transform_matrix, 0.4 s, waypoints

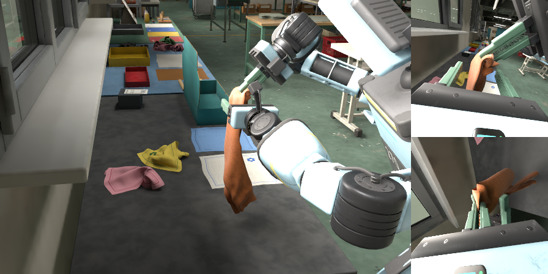R 525 -34 395, 67 24 -70, -66 -23 -71, 5. L 535 -34 357, 33 -94 0, -94 -33 -6, 75. Base. Camera 553 1015 710, 6 -92 -40, -100 -7 2
right matrix: 0.334 -0.662 0.671 0.525 -0.943 -0.234 0.238 -0.034 0.000 -0.712 -0.702 0.395; gripper: 0.005
left matrix: -0.059 -0.943 0.328 0.535 -0.024 -0.327 -0.945 -0.034 0.998 -0.063 -0.003 0.357; gripper: 0.075
base: 0.000 0.000 0.000

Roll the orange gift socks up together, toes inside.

right matrix: 0.333 -0.662 0.672 0.523 -0.943 -0.233 0.238 -0.027 -0.001 -0.713 -0.701 0.396; gripper: 0.000
left gripper: 0.050
